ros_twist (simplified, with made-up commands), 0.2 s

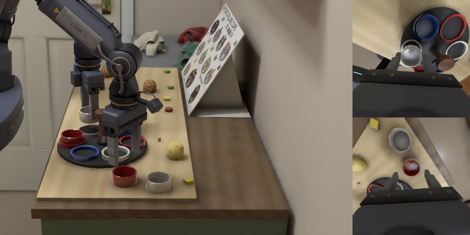R 492 -340 85, 0 0 -100, -58 -82 0, 72. L 389 -89 89, 0 0 -100, 43 -90 0, 56. Base. Camera 532 -1518 682, 6 92 -39, 100 -5 3

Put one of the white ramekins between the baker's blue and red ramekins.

right_twist: {linear: {x: -0.004, y: 0.000, z: -0.038}, angular: {x: 0.00, y: 0.00, z: 0.00}}
right_gripper: {position: 0.072}
left_twist: {linear: {x: -0.004, y: -0.002, z: -0.032}, angular: {x: 0.00, y: 0.00, z: 0.00}}
left_gripper: {position: 0.052}
cmd_vel: {linear: {x: 0.000, y: 0.000}, angular: {z: 0.00}}
